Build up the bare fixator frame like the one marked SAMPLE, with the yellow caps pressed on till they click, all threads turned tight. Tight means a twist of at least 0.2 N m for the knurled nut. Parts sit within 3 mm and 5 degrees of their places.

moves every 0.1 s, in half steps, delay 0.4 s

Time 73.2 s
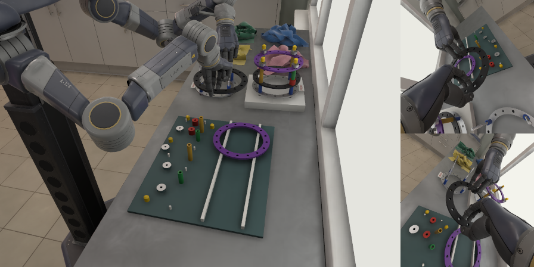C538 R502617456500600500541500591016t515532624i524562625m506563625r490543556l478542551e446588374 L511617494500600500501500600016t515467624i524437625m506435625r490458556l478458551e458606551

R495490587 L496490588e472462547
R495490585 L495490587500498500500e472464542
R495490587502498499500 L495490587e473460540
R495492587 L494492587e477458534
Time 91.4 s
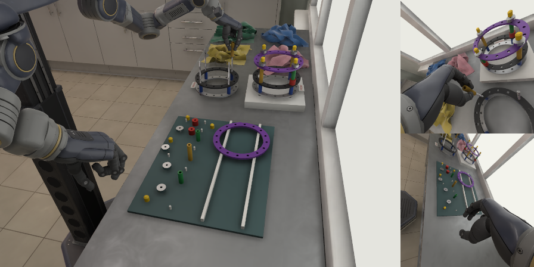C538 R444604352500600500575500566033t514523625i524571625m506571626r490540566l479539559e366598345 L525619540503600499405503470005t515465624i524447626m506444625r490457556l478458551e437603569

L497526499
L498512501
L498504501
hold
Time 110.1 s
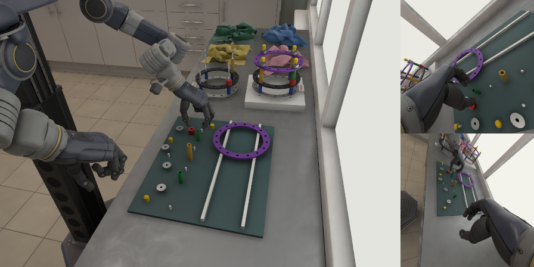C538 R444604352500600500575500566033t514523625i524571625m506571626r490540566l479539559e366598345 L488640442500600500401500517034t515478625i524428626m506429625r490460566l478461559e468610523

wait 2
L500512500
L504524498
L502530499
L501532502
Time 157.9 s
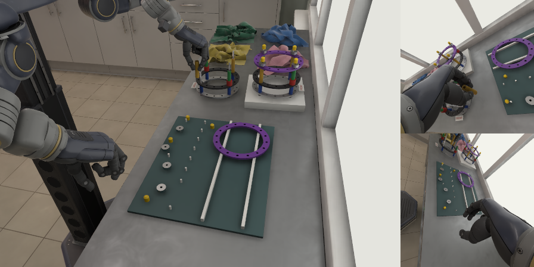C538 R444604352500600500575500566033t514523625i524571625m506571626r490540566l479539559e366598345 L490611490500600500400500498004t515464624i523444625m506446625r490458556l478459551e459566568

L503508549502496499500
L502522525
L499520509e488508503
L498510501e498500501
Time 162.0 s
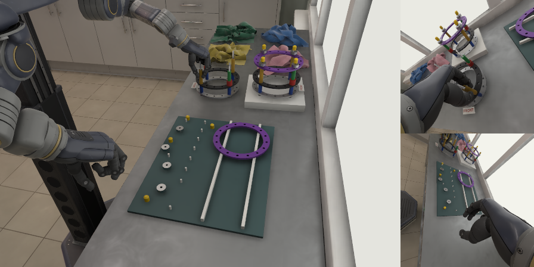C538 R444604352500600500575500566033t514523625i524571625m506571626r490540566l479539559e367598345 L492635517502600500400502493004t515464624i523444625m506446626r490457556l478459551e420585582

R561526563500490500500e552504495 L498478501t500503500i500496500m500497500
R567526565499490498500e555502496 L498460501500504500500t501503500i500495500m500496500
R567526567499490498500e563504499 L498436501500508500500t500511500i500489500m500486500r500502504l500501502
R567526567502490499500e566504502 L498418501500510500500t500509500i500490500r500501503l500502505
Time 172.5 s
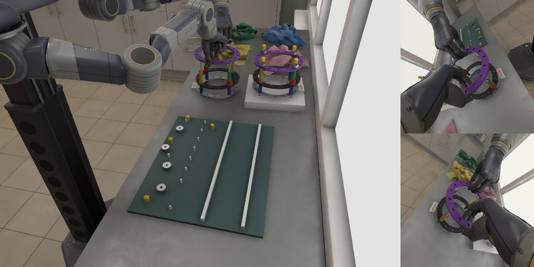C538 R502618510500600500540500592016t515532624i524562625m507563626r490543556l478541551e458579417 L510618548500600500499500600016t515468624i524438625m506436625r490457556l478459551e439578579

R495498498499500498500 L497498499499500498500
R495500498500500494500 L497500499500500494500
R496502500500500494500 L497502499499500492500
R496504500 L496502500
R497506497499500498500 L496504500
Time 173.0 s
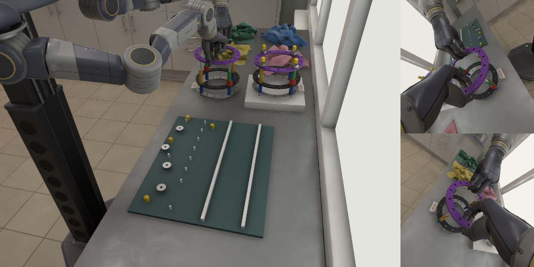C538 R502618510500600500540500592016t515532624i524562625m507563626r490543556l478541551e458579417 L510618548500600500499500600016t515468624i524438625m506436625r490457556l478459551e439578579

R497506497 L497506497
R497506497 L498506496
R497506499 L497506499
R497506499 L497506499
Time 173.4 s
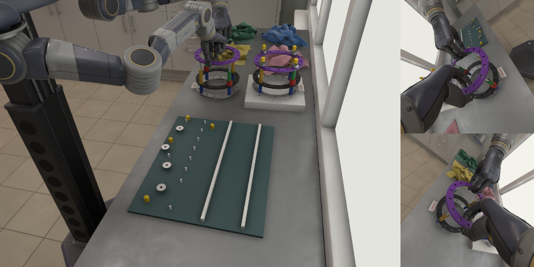C538 R502619510503600499540499592016t515532624i524562625m507563626r490543556l478541551e458580416 L510619548504600499500501600016t515468624i524438625m506436625r490457556l478459551e437579579

R497508497t503517495i499493498m499489495 L497506499
R497506497 L497504497
L497502497
hold
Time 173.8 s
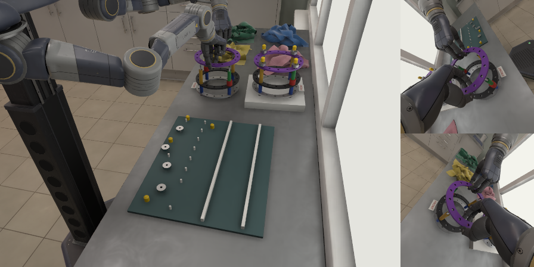C538 R502621510504600499540499592016t515532624i524562625m507563626r490543556l478541551e457581416 L510621548504600499500501600016t515468624i524438625m506436625r490457556l478459551e437581579

L497498499
hold
R497504499 L497504499
R497518499 L497518499
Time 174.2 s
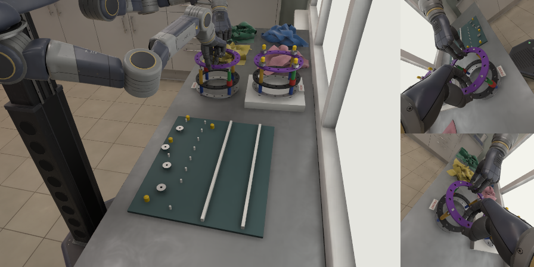C538 R502622510504600499540499592016t515532624i524562625m506563626r490543556l478541551e457581416 L510622548504600499500501600016t515468624i524438625m506436625r490457556l478459551e437581579

R497526497 L497524499
R497524497 L497522499
R497514497 L497514499
hold
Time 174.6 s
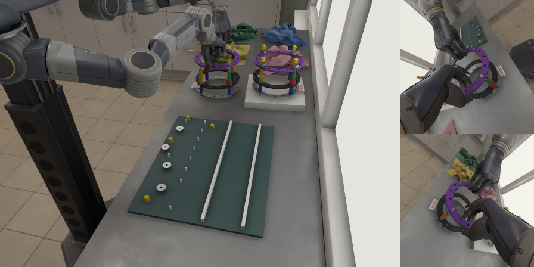C538 R502623510504600499540499592016t515532624i524562625m506563626r490543556l478541551e457582416 L510623548504600499500501600016t515468624i524438625m506436625r490457556l478459551e437582579

hold
hold
Rt501509498i499496499m500494498 L497498499t501492498i499503499m500505498
Rt500499500i500499500m500499500 Lt500501500i500501500m500501500
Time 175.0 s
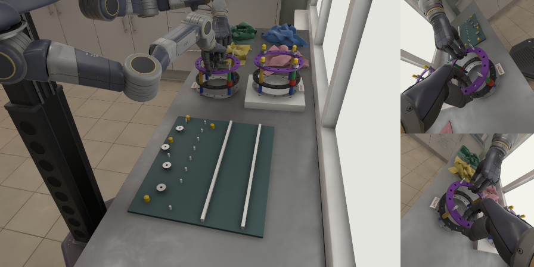C538 R502628510504600499540499592016t515532624i524562625m506563626r490543556l478541551e456584416 L510628548504600499500501600016t515468624i524438625m506436625r490457556l478459551e437584578

Rt500498500i500501500m500501500 Lt500502500i500499500m500499500
Rt500497500i500503500m500503500 Lt500503500i500497500m500497500
Rt500497500i500504500m500504500 Lt500503500i500496500m500496500
Rt500494500i500507500m500507500r500499502l500499501 Lt500508500i500492500m500492500r500501502l500501501
Ri500505500m500505499r500497503l500498505 Li500494500m500495500r500504503l500502505
Rm500502499r500498506l500499504 Lr500501505
Rr500499504 Lr500501504
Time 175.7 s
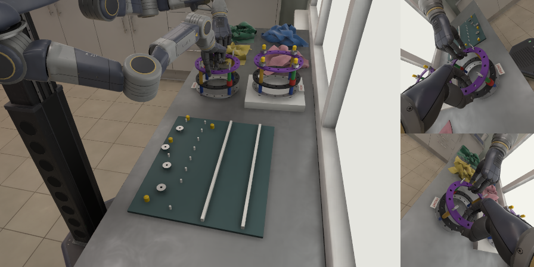C538 R502628510504600499540499592021t515529625i524564626m507566626r490543556l478541551e456584416 L510628548504600499500501600021t515471624i524435625m506433625r490457556l478459551e437585578

Rl501499504 Lt500501500r500499505l501500502
Rr500500502l501499504 L497496497l501500502
R497496499l501499504 L497494497r500499503e503492501
R497484499r500500502 L497486499i500499500r500500502l500500502e499488503
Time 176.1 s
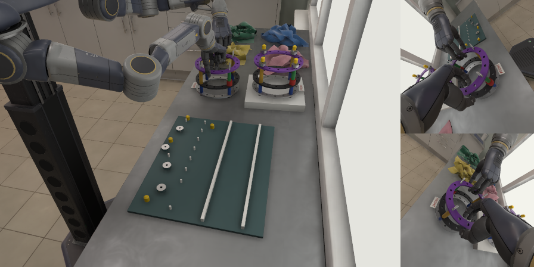C538 R502628510504600499540499592032t515524625i524570626m507571625r490540560l478540555e456584416 L510628548504600499499501600035t515478624i524428625m506428625r490459560l478461555e437585578

R497468499r500500502 L497472499500496500500l500500502e502486504
R497448497r500500502 L497452497500492500500r500501501e498482505
R495426493r500500502 L496430495500488500500r500501501e497472508
R485422476503508501500e510462476 L489428479500482500500e487474510
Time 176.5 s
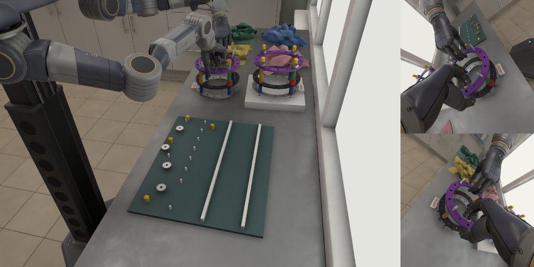C538 R502627510504600499540499592032t515523625i524570626m507570625r490540563l479539559e456584416 L510627548504600499499501600035t515478624i524428625m506428625r490459564l479461557e436584578

R471436447505518502500 L478440453500474500500e474488511
R459458419507528501500 L470462430498466501500e463500511
R453480405508532503500 L465482417498464501500e463506509
R452490403508534503500 L463496413498464501500e466504508
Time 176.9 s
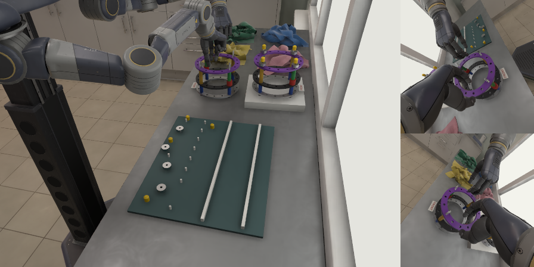C538 R502615509504600499541499591032t515523625i524570626m507570625r490540565l479539560e458579416 L510616548504600500492501600036t515478624i524427625m506428625r490460566l478461559e436579580

R453496405508536503500 L464506415498464501500
R452496407509536505500 L465512417498466501500
R452496407509536505500 L466516419498466501500
R455494408506536504500e460516426 L466520421498464501500e499492503
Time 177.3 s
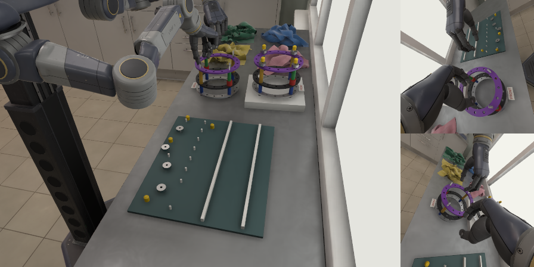C538 R493607491503600504559495580032t515523625i524570626m507570625r490540566l479539560e457578397 L504609532504600500468501595036t515478624i524427625m506428625r490460566l478461559e428578583

R455494408506536504500e458512431 L467526423498464501500
R455496408508536503500e451520436 L468530424498464501500
R455496410508536503500e448522439 L469532426499464503500
R456496412509536505500e444520444 L469532426501464502500
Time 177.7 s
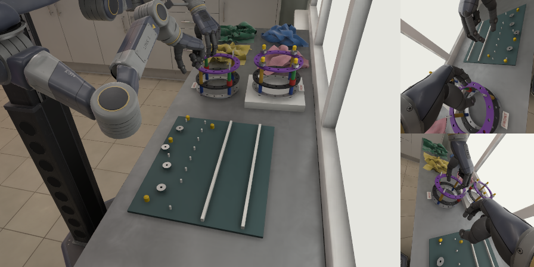C538 R483606472503599511579491561032t515523625i524570626m507570625r490540566l479539560e450583378 L497612514503600500444501583036t515478624i524427625m506428625r490460566l478461559e423579583

R456496412509536505500e440520445 L470530428500464500500e572526470
R456496412508536503500e435520449 L471530427497464499500e583544454
R454496413506536504500e428520454 L471530427498464501500e601546440
R454494411506536504500e423524457 L471528427500464500500
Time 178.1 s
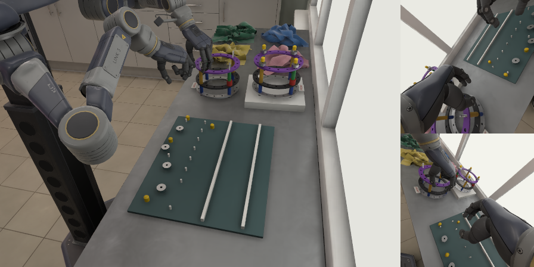C538 R473605452505599516593490536032t515523625i524570626m507570625r490540566l479539560e439587363 L490619498501600501424500565036t515478624i524427625m506428625r490460566l478461559e428577583

R455494410509536505500e411524459 L471528427500464500500
R455496410509536505500e405524464 L470530428500462500500
R454496413508534503500e398526474 L470532428500462500500
R468496440505522502500 L474524444499472498500
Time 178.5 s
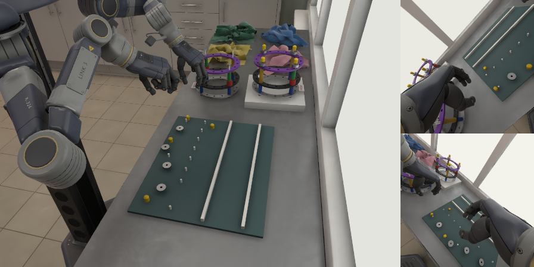C538 R464603433508597521599490509032t515523625i524570626m507570625r490540566l479539560e424592352 L484626482501600500409500542036t515478624i524427625m506428625r490460566l478461559e447584573

R485498476501510502500 L486510473
L497502497
hold
hold
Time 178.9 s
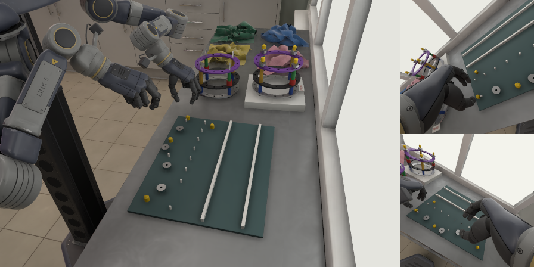C538 R455603414512596525598493482032t515523625i524570626m507570625r490540566l479539560e403598344 L477633467500600500401500516036t515478624i524427625m506428625r490460566l478461559e467595549

hold
hold
hold
hold
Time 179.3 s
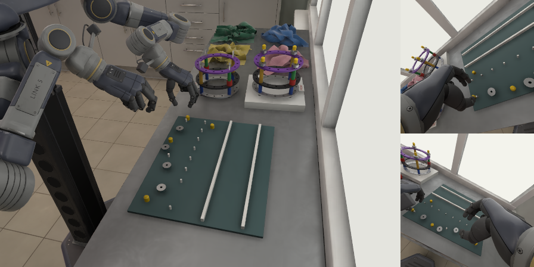C538 R454602413512596525598493480032t515523625i524570626m507570625r490540566l479539560e399598344 L477634465501600500401501514036t515478624i524427625m506428625r490460566l478461559e469598543

hold
hold
Re508528518
Re518554538
Re522560547
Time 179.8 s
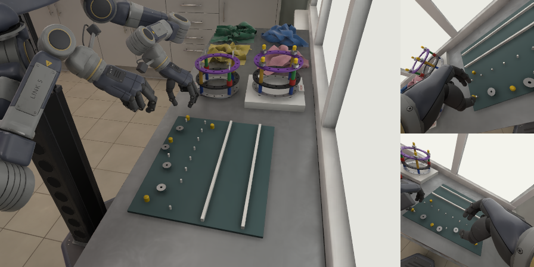C538 R454603413511596525598494480032t515523625i524570626m507570625r490540566l479539560e400598344 L476634465501600500401501514036t515478624i524427625m506428625r490460566l478461559e469598543

Re523556549
Re522550552
Re519540544
hold
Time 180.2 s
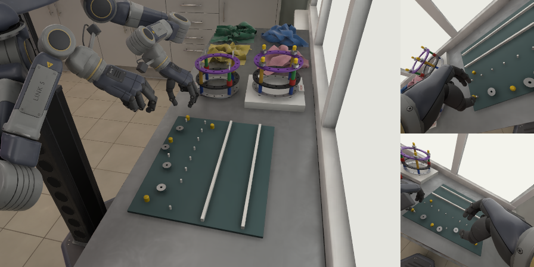C538 R454602413511596525598494480032t515523625i524570626m507570625r490540566l479539560e401604348 L477634465501600500401501514036t515478624i524427625m506428625r490460566l478461559e469597543

hold
hold
L499500503499498503500
R497498499 L497502499499496503500
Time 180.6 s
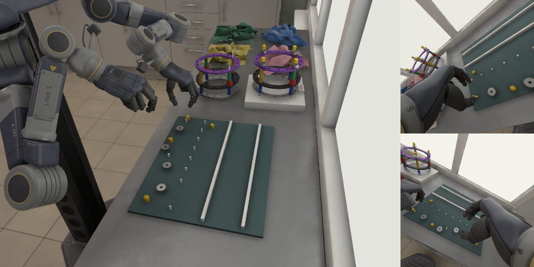C538 R454602413511596525598494480032t515523625i524570626m507570625r490540566l479539560e406615359 L477634465501600500401501514036t515478624i524427625m506428625r490460566l478461559e469597543

L489512474500486500500
R497500499 L480520454500478500500
L484516463500484500500
L492506486
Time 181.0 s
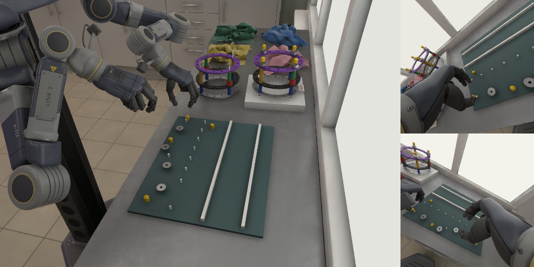C538 R454603413511596525598494480032t515523625i524570626m507570625r490540566l479539560e406615359 L477634465500600500401500513036t515478624i524427625m506428625r490460566l478461559e469598543

hold
hold
hold
hold
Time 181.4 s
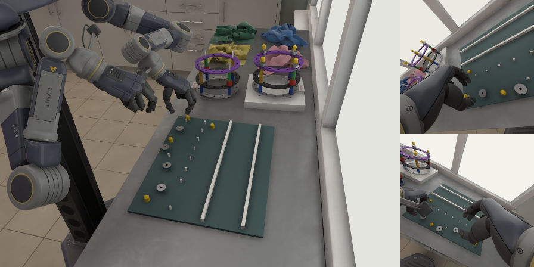C538 R454603413511596525598494480032t515523625i524570626m507570625r490540566l479539560e406616359 L474637458500600500400500502036t515478624i524427625m506428625r490460566l478461559e471603531

R498498501
R499498503 L499500503
hold
hold
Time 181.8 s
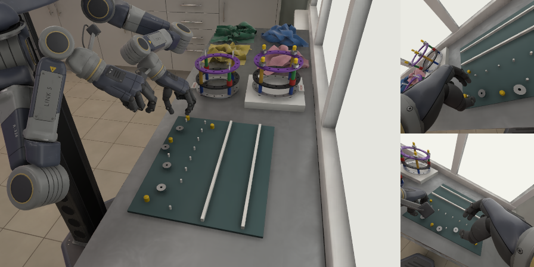C538 R454603413511596525598493480032t515523625i524570626m507570625r490540566l479539560e406616359 L474637458500600500400500502036t515478624i524427625m506428625r490460566l478461559e471603531

hold
hold
R493498479503502501500e472504490 L496500495500494500500
R492498456503504501500e439500478 L493506490500486500500
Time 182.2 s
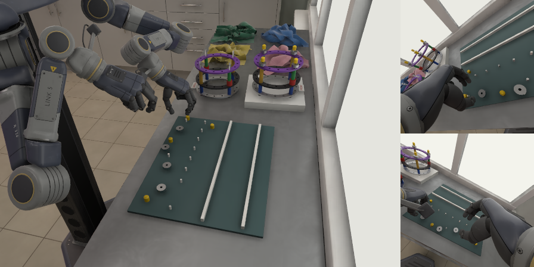C538 R454602413511596525598494480032t515523625i524570626m507570625r490540566l479539560e406615359 L474637458500600500400500502036t515478624i524427625m506428625r490460566l478461559e471603531

R489498433503504501500e406494468 L491518484500484500500
R486498415503504501500e382486467 L492528486500488500500
R483496403505506502500e378482478 L494530492500492500500
R484496400505508502500e400494499 L497526499
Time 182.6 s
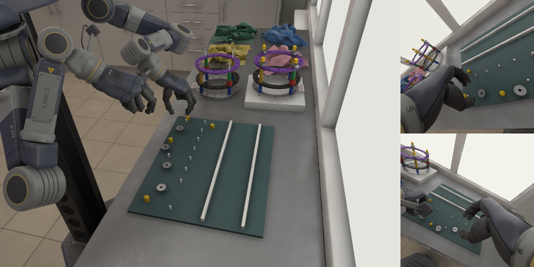C538 R454602410511596526598494479032t515523625i524570626m507570625r490540566l479539560e404616358 L474638458500600500400500498036t515478624i524427625m506428625r490460566l478461559e471603530

R486496400504508500500e431504516 L499514503
R486496400503506501500e452506516
R486496400503506503500e466500508
R483498399503506503500e475494502
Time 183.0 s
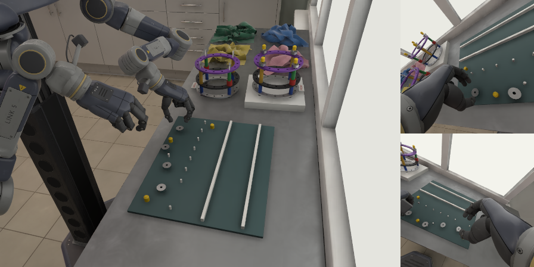C538 R451602391511595528597496475032t515523625i524570626m507570625r490540566l479539560e380613352 L472643455500600500400500490036t515478624i524427625m506428625r490460566l478461559e470607525

R483498399503506501500e480490498
R484498400503504501500e486486493
R485496404e491482489
R487498412500502500500e494480485
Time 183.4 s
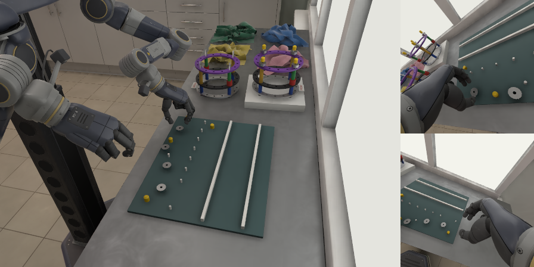C538 R448601368511594531596499470032t515523625i524570626m507570625r490540566l479539560e368614355 L473645455499600500400499490036t515478624i524427625m506428625r490460566l478461559e470607526

R488498427500504500500
R489498439
R492498456
R495498472498500501500
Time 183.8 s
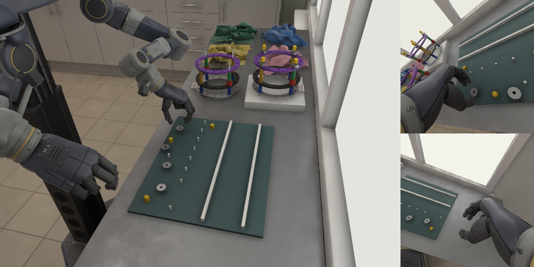C538 R444601346511594533595500468032t515523625i524570626m507570625r490540566l479539560e364611354 L473645455500600500400500490036t515478624i524427625m506428625r490460566l478461559e470607526

R497498488
hold
hold
hold
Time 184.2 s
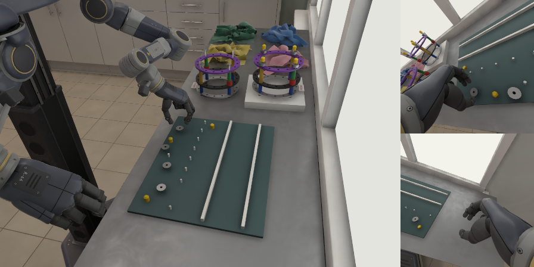C538 R443601333512594533594500467032t515523625i524570626m507570625r490540566l479539560e364608351 L473645455500600500400500490036t515478624i524427625m506428625r490460566l478461559e470608526

hold
hold
R498498505
hold
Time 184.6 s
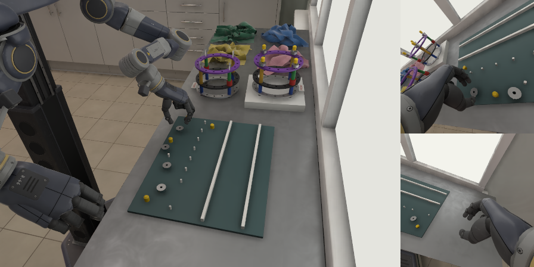C538 R443601332511594533594500467032t515523625i524570626m507570625r490540566l479539560e364607351 L473645455500600500400500490036t515478624i524427625m506428625r490460566l478461559e470608526

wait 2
L500520504
L502538506e494502511
L502538504
L499528503499500498500
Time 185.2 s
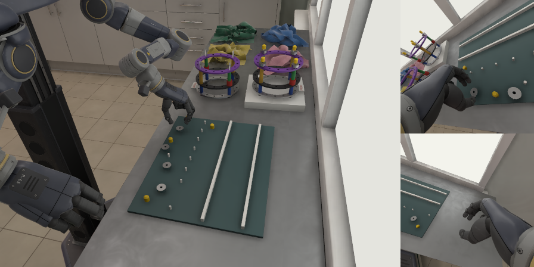C538 R443601332511594533594500467032t515523625i524570626m507570625r490540566l479539560e364607351 L473645455499600500400499490036t515478624i524427625m506428625r490460566l478461559e470608526

L499516503
hold
hold
hold
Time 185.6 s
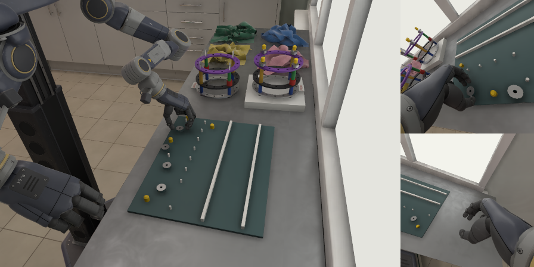C538 R443601332511594533594500467032t515523625i524570626m507570625r490540566l479539560e364607351 L473652456500600500400500490036t515478624i524427625m506428625r490460566l478461559e469608527

Lt500496500i500504500m500505500
hold
Lt500496500i500504500m500505500
Lt500496500i500504500m500505500
Li500504500m500505500
Lt500496500i500504500m500505500
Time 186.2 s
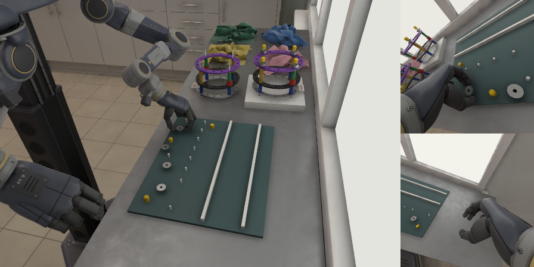C538 R443601332511594533594500467032t515523625i524570626m507570625r490540566l479539560e364607351 L473653456500600500400500490034t515478624i524428625m506429625r490460566l478461559e468609528

Lt500501500i500504500m500501499
Li500504500m500500499
Li500504501
Li500504500
